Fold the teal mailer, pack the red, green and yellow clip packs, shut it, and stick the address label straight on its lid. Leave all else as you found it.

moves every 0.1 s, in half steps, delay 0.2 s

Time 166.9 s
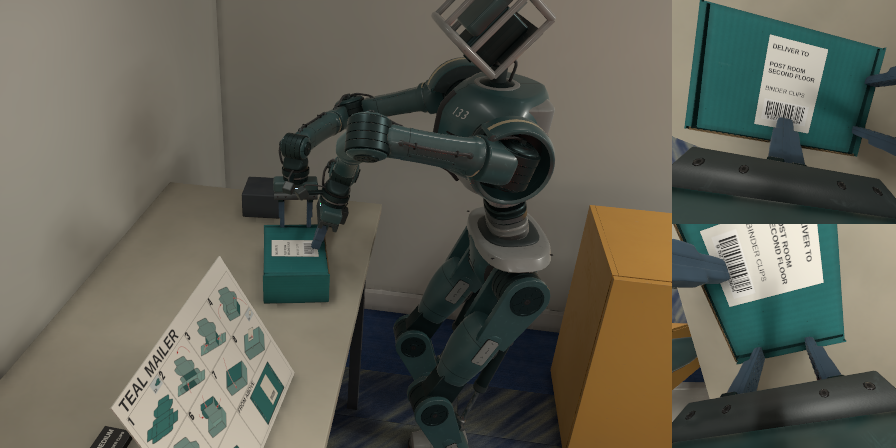C529 R481725648500600494400500494060e517671716 L494725622471596498495500600000e519627564

R534436560500522528500 L513454423500502494527e533460422
R541444575500524532500 L514468409501500492500e539482404
R541444577498524532500 L512470407500500494521e545500395
R537450569498524528500 L512472407500500494500e553506399
R532458558500522524500 L513470405500500494516e561514400
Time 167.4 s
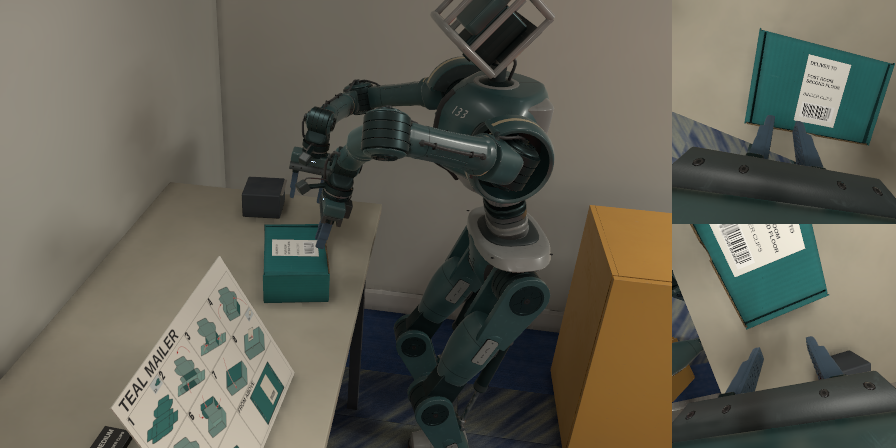C529 R488710661480598496402481509060e523666731 L497713605475597499495500600031e526618547

R520476535501512514500 L513470405499500492500e567514406
R507492513 L512472407499500492512e570516417
R500502502500500500500 L512476417498500494500e565514434
L509480434500500494500
L505488462
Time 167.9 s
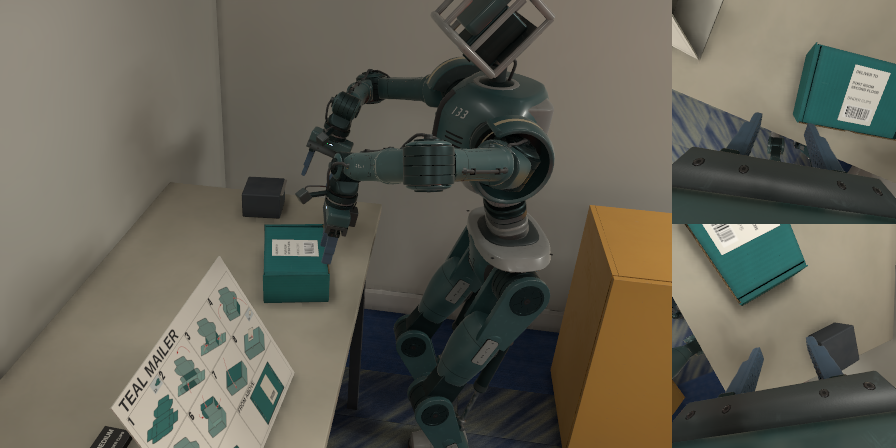C529 R494702671466594498408467520060e532662744 L500705581481598500495500600060e542622522

L501496486
hold
hold
L500500500
hold
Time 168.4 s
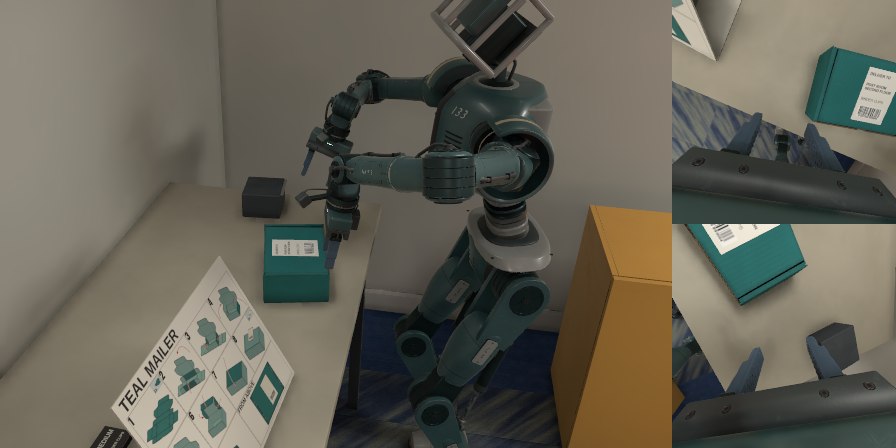C529 R494703671466594498408467521060e532662744 L501703574483599500496499600060e550623515

hold
hold
hold
hold
hold
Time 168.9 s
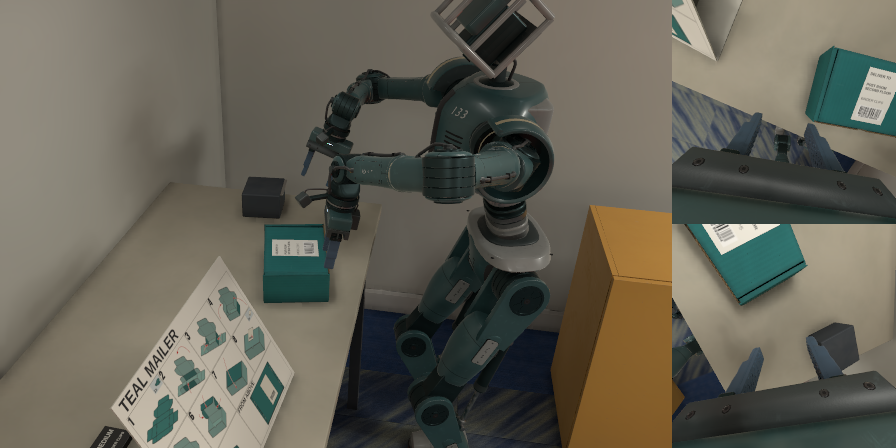C529 R494703671466594498408467520060e532662744 L501703574483599500495500600060e550623515

hold
hold
hold
hold
hold
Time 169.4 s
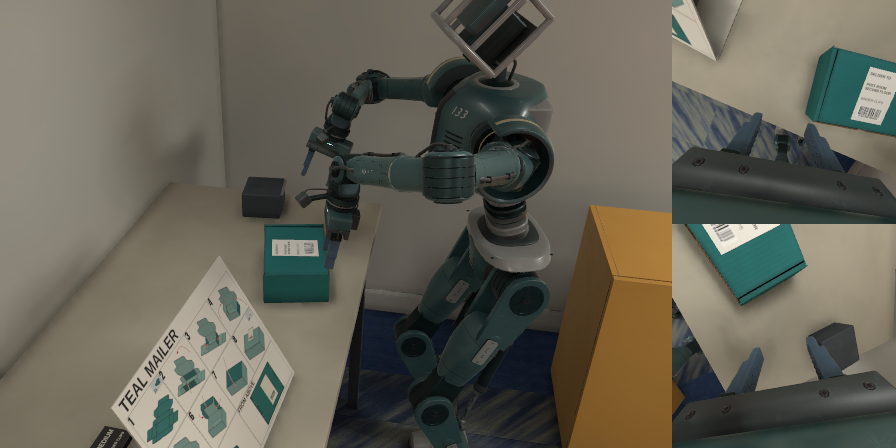C529 R494703671466594498408467520060e532662744 L501703574483599500495500600060e550623515

done
